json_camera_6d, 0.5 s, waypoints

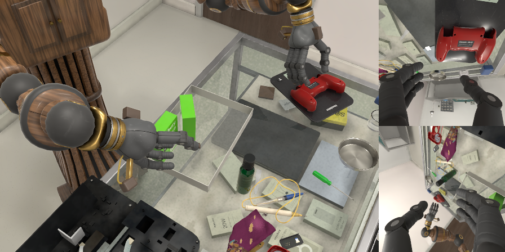R -21 49 756, 73 22 65, -68 29 67, 58, tips 0 -38 145, 23 37 146, 0 37 147, -23 37 147. L 347 -148 1063, 29 89 36, 84 -41 35, 75, tips 0 47 145, 23 -45 147, 0 -45 146, -23 -45 147. Camera 868, 0 -63 -78
{"right": {"position": [-0.021, 0.049, 0.756], "rotation": [0.040, 0.931, -0.363, -0.682, 0.291, 0.671], "gripper": 0.058, "thumb": [0.000, -0.038, 0.145], "index": [0.023, 0.037, 0.146], "middle": [0.000, 0.037, 0.147], "ring": [-0.023, 0.037, 0.147]}, "left": {"position": [0.347, -0.148, 1.063], "rotation": [-0.460, -0.203, 0.865, 0.840, -0.415, 0.349], "gripper": 0.075, "thumb": [0.000, 0.047, 0.145], "index": [0.023, -0.045, 0.147], "middle": [0.000, -0.045, 0.146], "ring": [-0.023, -0.045, 0.147]}}

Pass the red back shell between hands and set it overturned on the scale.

{"done": true}
